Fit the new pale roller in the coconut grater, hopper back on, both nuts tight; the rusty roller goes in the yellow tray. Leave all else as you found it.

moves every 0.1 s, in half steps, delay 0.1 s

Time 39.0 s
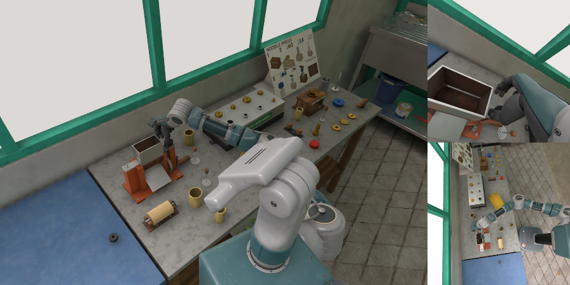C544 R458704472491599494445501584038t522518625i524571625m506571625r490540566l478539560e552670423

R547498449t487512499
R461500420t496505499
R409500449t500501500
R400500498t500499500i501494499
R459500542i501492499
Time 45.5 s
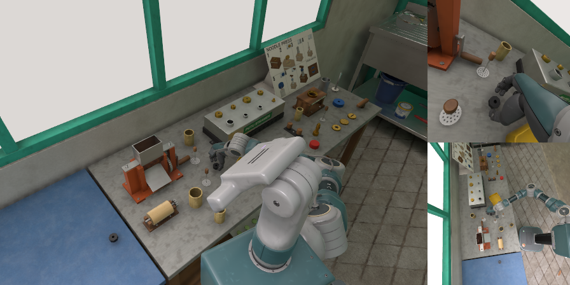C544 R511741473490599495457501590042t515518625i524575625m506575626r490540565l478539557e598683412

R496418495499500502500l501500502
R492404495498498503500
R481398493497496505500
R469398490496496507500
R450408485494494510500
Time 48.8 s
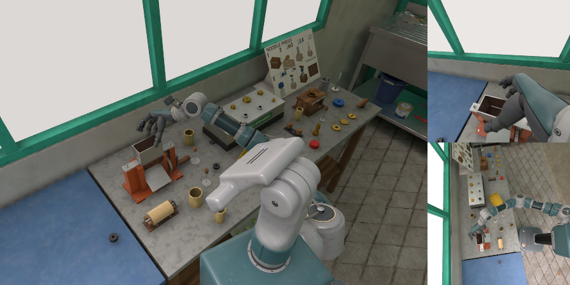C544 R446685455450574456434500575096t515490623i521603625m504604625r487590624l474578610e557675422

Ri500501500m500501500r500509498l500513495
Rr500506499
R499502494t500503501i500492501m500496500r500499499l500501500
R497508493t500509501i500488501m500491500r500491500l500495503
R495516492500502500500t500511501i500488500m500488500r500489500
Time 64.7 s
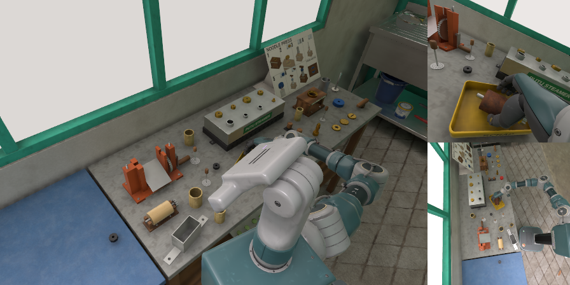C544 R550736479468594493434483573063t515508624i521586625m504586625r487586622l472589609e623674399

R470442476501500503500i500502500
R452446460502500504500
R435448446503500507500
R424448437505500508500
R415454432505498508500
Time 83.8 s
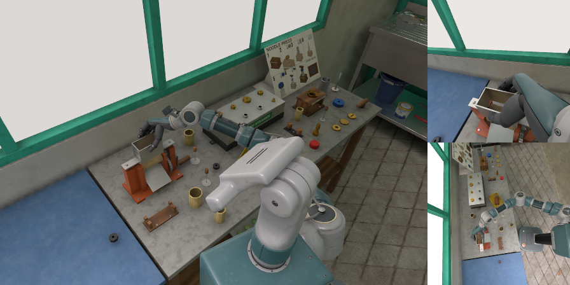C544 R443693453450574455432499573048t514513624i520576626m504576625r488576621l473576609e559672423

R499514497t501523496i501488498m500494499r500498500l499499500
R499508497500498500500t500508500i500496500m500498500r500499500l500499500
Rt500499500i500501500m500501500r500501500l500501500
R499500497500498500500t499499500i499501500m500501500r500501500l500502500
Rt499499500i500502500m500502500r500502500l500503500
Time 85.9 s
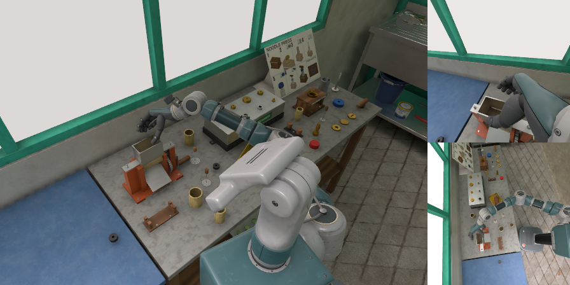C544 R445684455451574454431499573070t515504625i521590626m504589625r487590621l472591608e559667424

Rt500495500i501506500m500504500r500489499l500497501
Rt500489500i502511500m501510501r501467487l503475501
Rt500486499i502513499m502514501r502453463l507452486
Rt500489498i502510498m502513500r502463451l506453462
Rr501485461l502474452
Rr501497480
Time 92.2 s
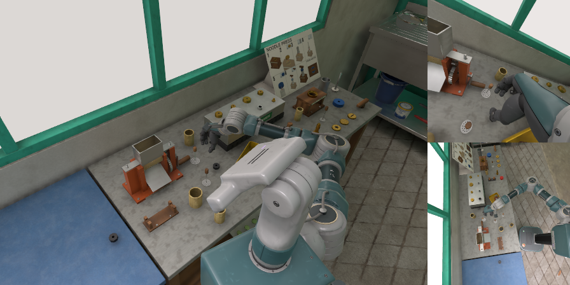C544 R502713469484598490454501589038t515521624i524574625m506574625r490541566l479540559e598665418

R535576505506504490500e507518493
R524564503504504493500t500499500
R516550501
R508534498501502498500
R503518499
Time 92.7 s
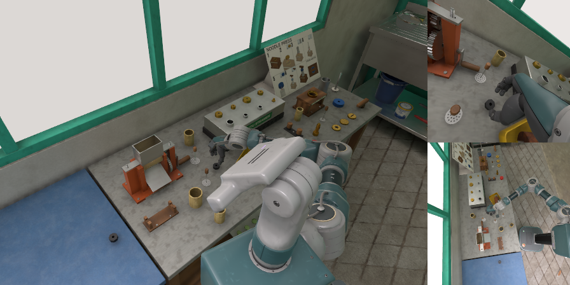C544 R511731471490599495458501591042t515519625i523575625m506575625r490540566l478539560e600670416

R499506497
hold
hold
hold
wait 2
R497520501t500502500i500498500m500498500
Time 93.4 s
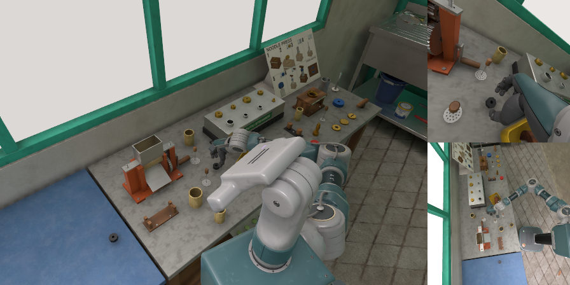C544 R512734472491599495458500591042t515518625i523575625m506575625r490540566l478539560e600671416

R498540503t500506499
R496552502t500502500i500499500
R497544501t500505499i500498500m500498499
R499526497501498498500t501511498i500495500m500494499r500500497l501500498
Rt500504500i500496500m500496500r500499500l501500500
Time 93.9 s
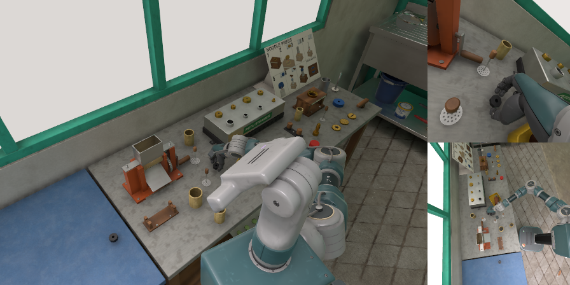C544 R511743473491599495458501591035t515523624i523573625m506572625r490540566l478539560e598675416

R499498497502498501500t500506501i500492500m500492501r500500501
Rt499495501i500501500m500497501
R499498497m500495500
Rt500507498i500497499m500498499r500500499l500500499
Rt501517496i499491498m500494497r500500497l500500497
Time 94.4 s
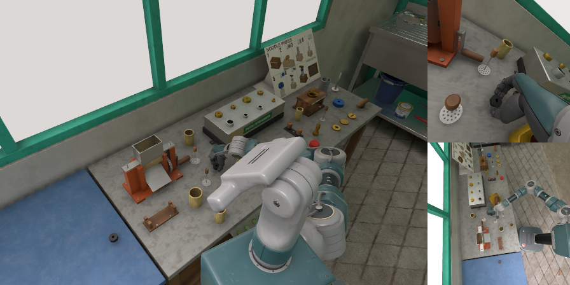C544 R511744473491599496457500590029t515524624i523570625m506565625r490540566l479539560e598675415

Rt501514497i500493499m500496498
R499494497t501510497m499494497r500500497
R497478498t501512497i499494499m499493497r500500497l501500498
R497456498t501513496i499493498l501501498
R489436498500498500500t501515496i499492498m500492497r500500497l501501498e502470508
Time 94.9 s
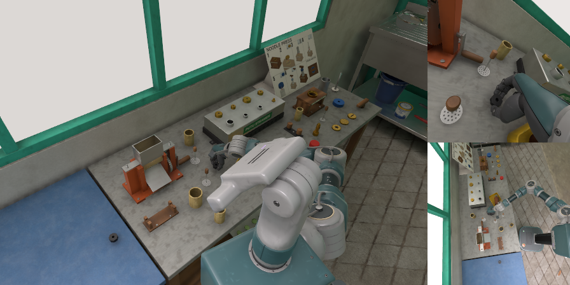C544 R511742472491599496457500590023t515528624i524567625m506566625r490540562l479540556e598675415

R483424496500496500500r500500497l500500498
R474408496500494500500l500500498
R468396494500492500500t501516495r500501497l500500498
R460388496500490500500l500501498
R454392494498488499500t501517495i499492498m500492497
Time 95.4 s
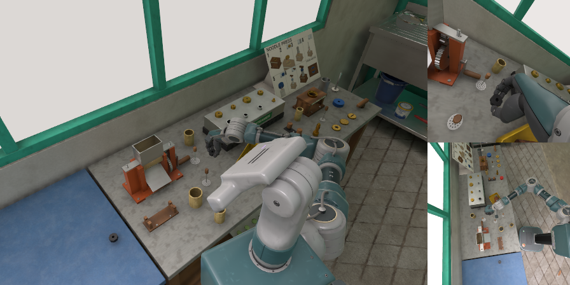C544 R505719472491599495453500588022t515528624i524566625m506565624r490541558l479540553e598667418

R440402493500486500500m500491497r499501499l500501499e454462523
R424418492500482500500t502518495i498491498l500501499
R405446489500476500500r500501499
R392474488500474500500r500502499
R389490488500474500500
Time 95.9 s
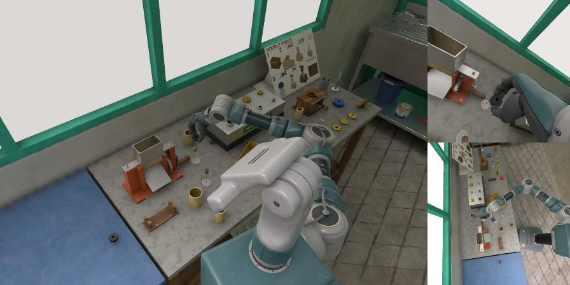C544 R490700471492599494442500581022t515529624i523567625m506565625r490542556l478542551e585659423

R398496489500476500500t502519494i499490497m499490496
R417498489502480501500t502520494
R437500491502484501500i499489497
R459498493502490501500e458492502
R476498497500494500500e474494500
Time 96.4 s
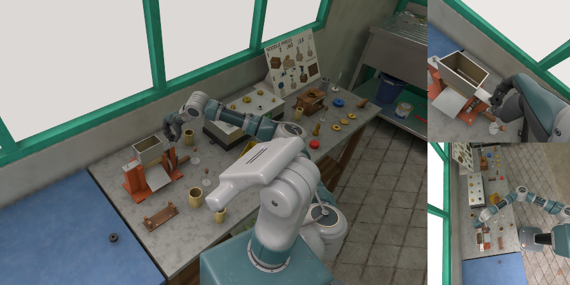C544 R465699469493599492426501567022t515529624i524566625m506565625r490543556l478542551e564660425

R489498498
hold
hold
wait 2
R499504497
R500510496
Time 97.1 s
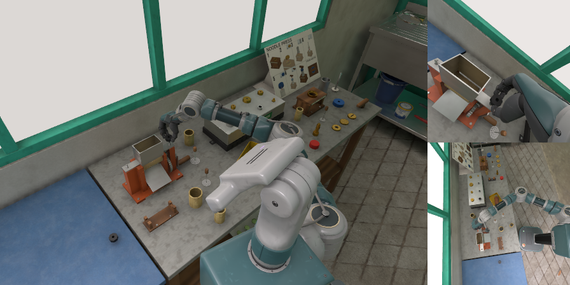C544 R463699469494599492425501566022t515529624i524566625m506565625r490543556l478542551e561659426

R500514496
R499512497
R499512497
R498512496
R499508497
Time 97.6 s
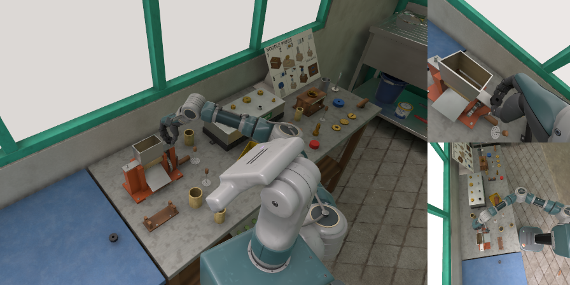C544 R463702469494599492425501566022t515529624i524566625m506565625r490543556l478542551e561660425

hold
R499500497
hold
R500500496500502500500
R500502496500516500500
R500504496500532500500
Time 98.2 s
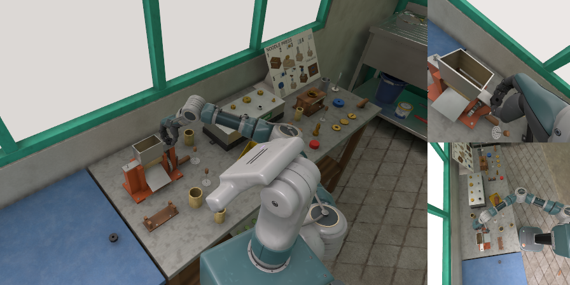C544 R463704469493599492426501567022t515529624i524566625m506565625r490543556l478542551e561661425

R499504497503540499500
R499502497503540499500t501515496i498491498m500493498
R499502497500526500500t501505498i499497499m500498499
R499502497498512499500t501500500i500501500m500501500
Rt501499500i500502500m500501500
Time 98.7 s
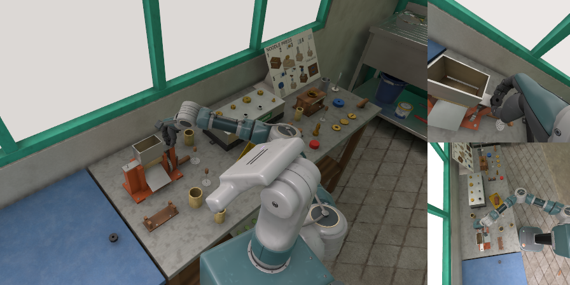C544 R463704469491599494447500585023t514527624i523566625m506566625r490543556l478542551e560661425

R503500502t501499500i500503500m500502500
R513500527t501498500i500503500m500502500
R517500548502498501500t500498500i500503500m500503500
R475500517502496501500i500501500e465494499
R428498461e442494494
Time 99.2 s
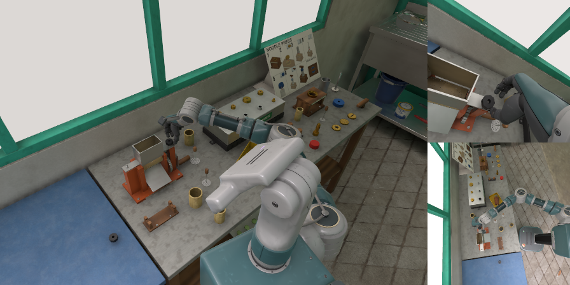C544 R465705474492599494448500585031t515523624i524570625m506568625r490543556l478542551e560661425

R447496419t501500500r500499502l500499501e478498498
R499496409t514503501e534504503
R562496466t514507500r500500503l500500502e575504505
R593498533t503502500r500500503l500500503e579502503
R560502576t499500500r500500503
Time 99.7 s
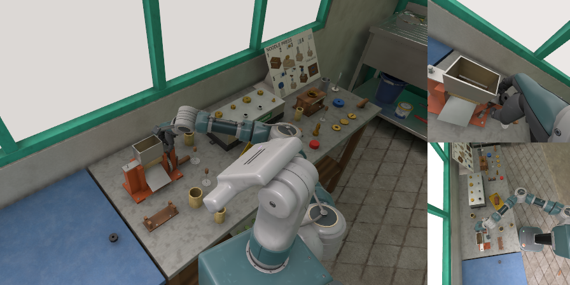C544 R463704463491599495445499583038t517523624i524571625m508583627r490542558l478541553e561660425

R504504576m498485497
R432500518m500497499r500500502l500500501
R401500458m501500500r500500502l500500502
R443498419l501498503e475496498
R501498413t514504501r500500502l501498503
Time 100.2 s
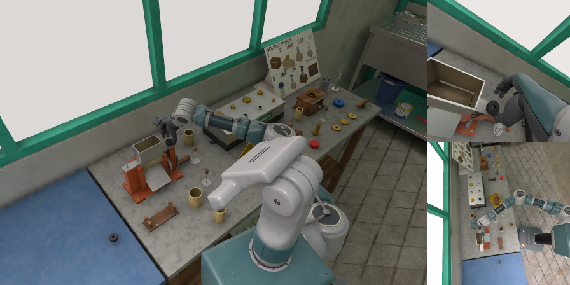C544 R459705471492600494447501585040t501515623i524570625m506569625r490542562l478541556e556661425

R568498472t510507500m500501500
R593498533t502502500l500500501
R560502576r500499501l500500501
R504504576m497485497
R432498518m499496499r500499501e414492497
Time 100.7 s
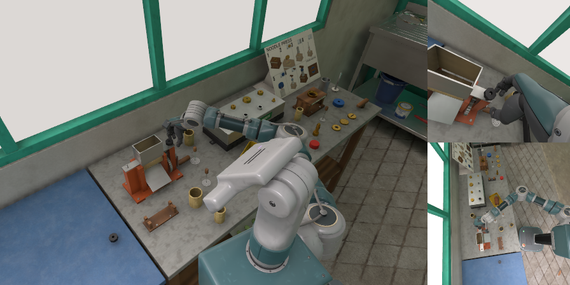C544 R469705473491599494446500584034t516523624i524572625m507572625r490542564l478539559e566661425

R403498459m500500501r500499501
R443498419
R501498413t513505501r500499501
R568498472t508506500
R594498534500500500500t502501500l501500501e579500503
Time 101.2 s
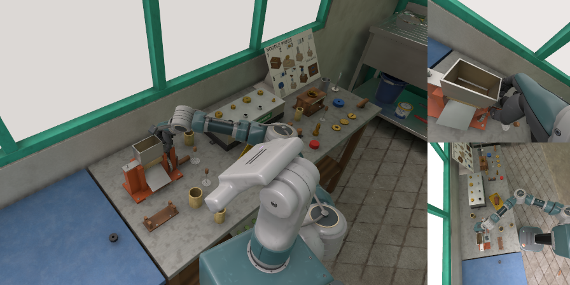C544 R460705462491599495446500584035t515522624i524570625m507574627r490540565l478539559e558660425

R559502578t499500500m498491497e526496500
R503504578t499500500m497484496e458496499
R432500521m499496498e415498496
R403498459m500500501e413494495
R443496419m500502501
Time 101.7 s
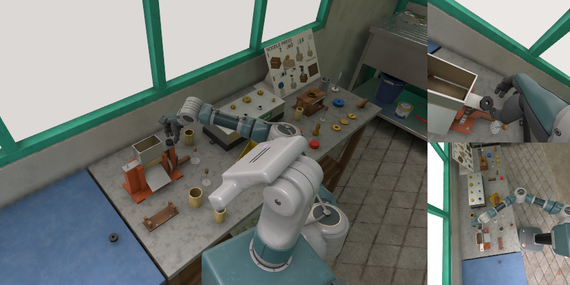C544 R463705474492599494446501584034t509521624i524570625m506569624r490540566l479539560e559660425

R501496413t513505501
R568500472t509507500
R593500529t502502500
R548504545m498491498
R488506523t499499500m498484496
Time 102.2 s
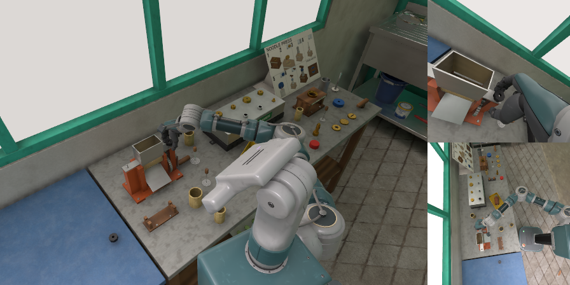C544 R466704467491599495445499583042t516523624i527581626m507579627r490540566l479539560e565660426

R458502499i497489499m500495499
Ri498492499m501500500
Rm500502501
Ri501500500
R503498502i501501500
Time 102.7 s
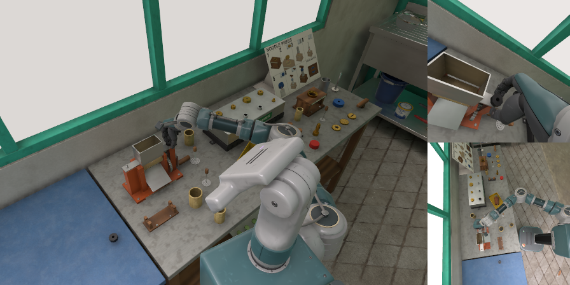C544 R463705469492599494446500584032t516522624i523569625m506570625r490540566l479539560e560661425

R512498529
R515496550i500501500e493494500
R474498519e463492498
R430498460e439496495
R448498417t501501500e478502498
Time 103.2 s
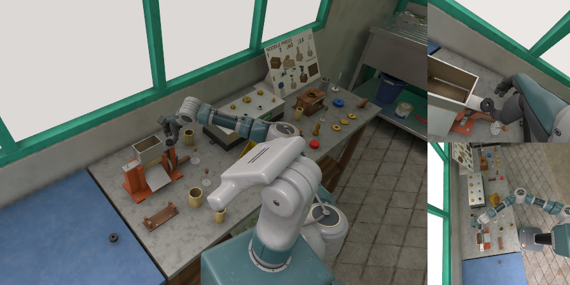C544 R463705475492600494447500584035t508521624i524570625m506571625r490540566l479539560e558660425

R499498409t513505501e534504503
R564500470t509507500e578504505
R594498534t502502500e582502502
R562502578t500501500m498492498e525498502
R504504576t499500500m498485497
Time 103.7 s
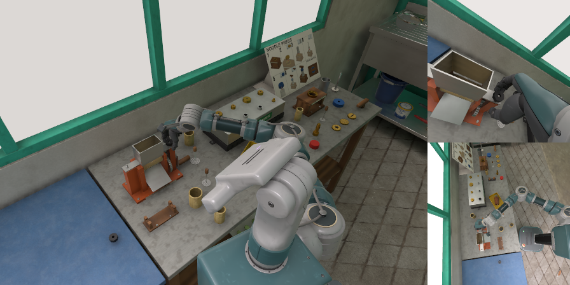C544 R465704465491599495444499583042t516523624i526577626m508583628r490540566l479539560e565660426

R430498517m500496499
R401498458m501500500
R443498419
R501498413t514505501e534504503
R567500469t509507500m500501500e579498506
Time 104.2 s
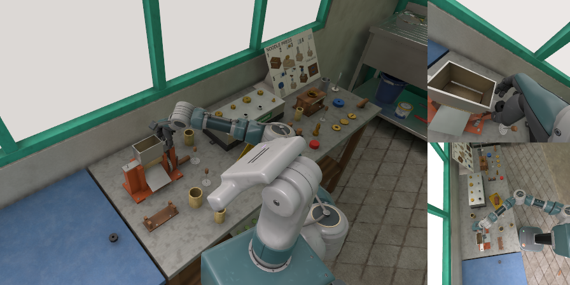C544 R458705465492599494446500584036t512520625i524571625m507570625r490540566l479539560e555660425

R594500534t501502500
R560502576m498492498
R504504579m497484497
R432498518m499496500
R403498459m499500500
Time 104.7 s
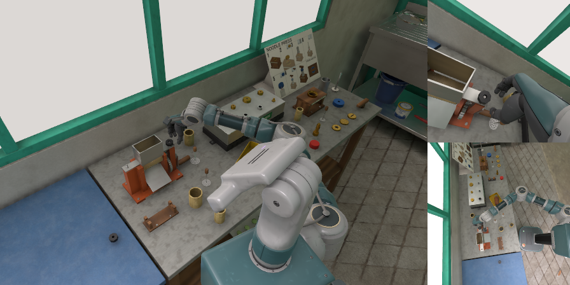C544 R468705476491599494446500584032t515523625i524571625m506569625r490540566l479539560e563660426

R446498418501492498500e478500498
R505498411499484502500t514503501m500501500e543500504
R564498470502482501500t514506500e582498505
R588500537500480500500t503502500
R544504547498474499500
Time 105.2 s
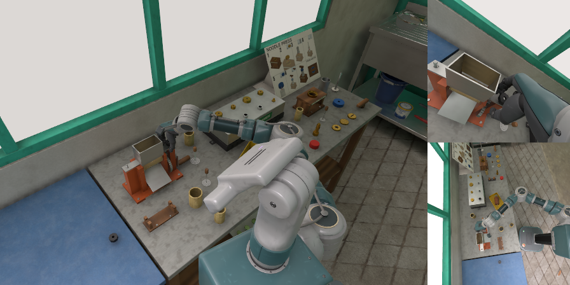C544 R463704463492599494436499577038t517523624i524571625m509582627r490540566l479539560e562659426

R488506526498472499500t498500500m497484497
R468502501500480500500i496490499
R478500493i498492499m500499500
R493498493501498498500
hold
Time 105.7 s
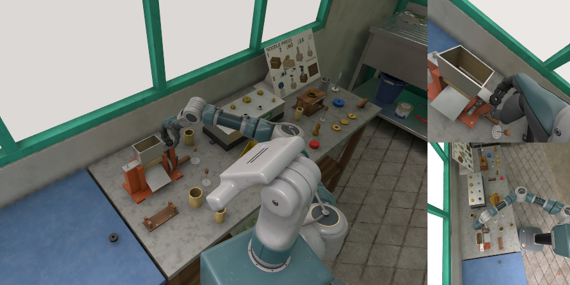C544 R464705469493599492425500567031t515523624i523571625m506568625r490540566l479539560e562660425

Rm500501500
Rm500501500
hold
Rt500505500i500501500m500495500
R499500497500502500500m500495500
Ri501501500m500495500
R499500497500502500500t500504500m500501500
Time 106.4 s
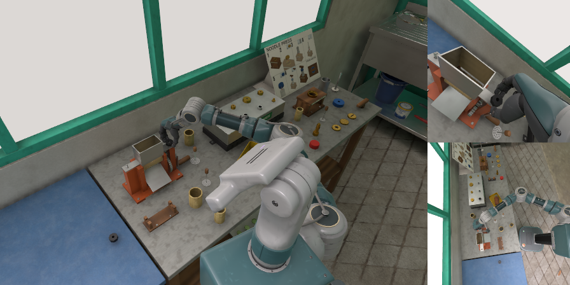C544 R463705469493599492425500566027t515527624i523570625m506568626r490540566l479539560e562660425

Rt500505499i500498500m500496499
Rt502519494i499491498m500490496r500501498l500500498
R499498497500508500500t503529488i498486496m499484493r500500497
R499498497500522500500t503527490l501500497
R499498497502534501500t503527490i498488497m499484494r500500497
